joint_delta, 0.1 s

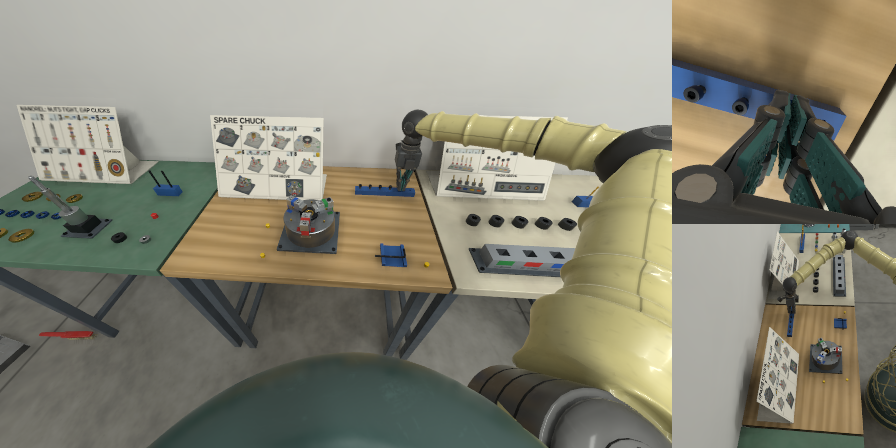R joints 114 60 60 93 -79 -80 47, 776 -461 911, 0 0 -100, -32 -95 0, 3. Torso joints 574. Base. Head -15 45. Camera 129 -22 1425, 68 -18 -71, -26 -97 0

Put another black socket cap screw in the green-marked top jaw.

R503499500499502497499497 B500500500 E501500
